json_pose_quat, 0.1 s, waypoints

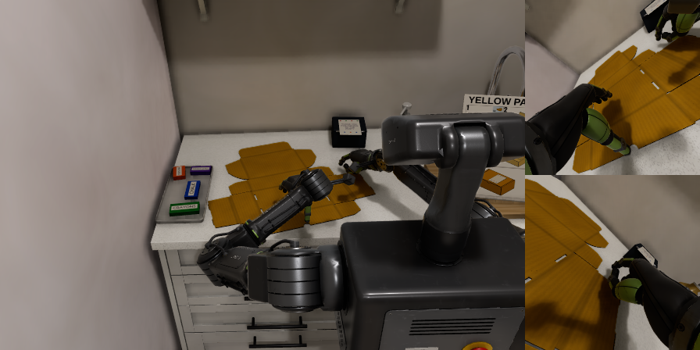R 717 -12 922, 27 11 -96, 90 33 29, 0, tips 33 78 95, 29 110 121, 5 40 64, -10 38 59, -22 38 54. L 542 176 953, 21 7 -98, -94 -27 -22, 96, tips 15 12 123, 21 -106 124, 4 -106 125, -13 -107 122, -28 -104 102. Base. Camera -459 253 1744, 82 2 -56, 0 -100 -4
{"right": {"position": [0.717, -0.012, 0.922], "rotation": [0.080, 0.564, 0.813, 0.120], "gripper": 0.000, "thumb": [0.033, 0.078, 0.095], "index": [0.029, 0.110, 0.121], "middle": [0.005, 0.040, 0.064], "ring": [-0.010, 0.038, 0.059], "little": [-0.022, 0.038, 0.054]}, "left": {"position": [0.542, 0.176, 0.953], "rotation": [0.091, -0.795, 0.596, -0.062], "gripper": 0.096, "thumb": [0.015, 0.012, 0.123], "index": [0.021, -0.106, 0.124], "middle": [0.004, -0.106, 0.125], "ring": [-0.013, -0.107, 0.122], "little": [-0.028, -0.104, 0.102]}, "base": [0.000, 0.000, 0.000]}

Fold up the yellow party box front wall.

{"right": {"position": [0.714, -0.013, 0.902], "rotation": [0.085, 0.565, 0.812, 0.117], "thumb": [0.033, 0.079, 0.095], "index": [0.028, 0.111, 0.121], "middle": [0.005, 0.040, 0.065], "little": [-0.022, 0.038, 0.055]}, "left": {"position": [0.543, 0.176, 0.931], "rotation": [0.095, -0.796, 0.595, -0.062]}}
